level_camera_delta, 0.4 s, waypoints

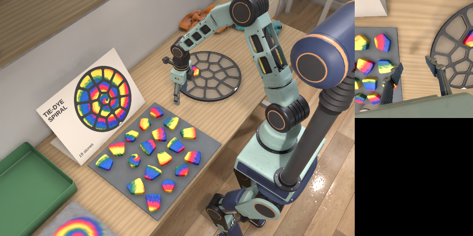R 18 1144 986, 0 100 0, 38 0 92, 75. Base. Camera 1224, 0 80 60, 100 0 0

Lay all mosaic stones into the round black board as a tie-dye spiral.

R464510393499458500499 B500500500
